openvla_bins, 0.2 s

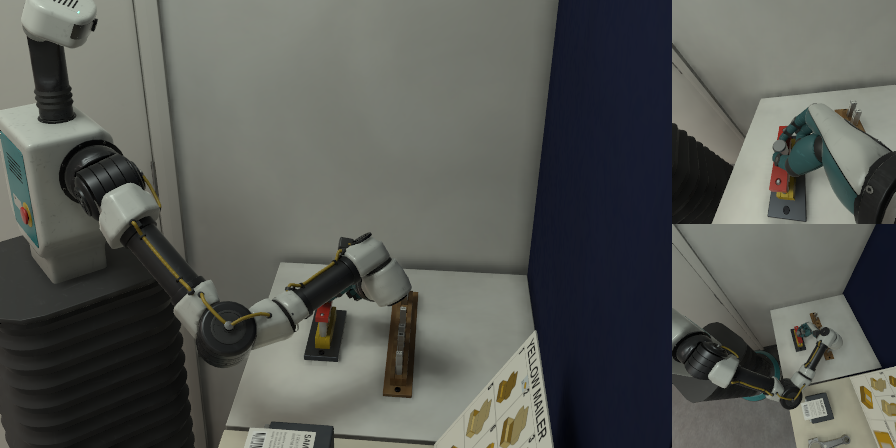R -17 142 1756, -69 48 54, 32 -47 82, 10, tips 14 29 124, 15 62 125, 7 45 63, -10 43 56, -22 41 51. Base. Camera 1081, -1 -88 -48

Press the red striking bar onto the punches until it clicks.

128 129 128 128 128 128 29 126 119 130 127 136 130 128 128 128 128 128 128 128 128 128 128 128 128
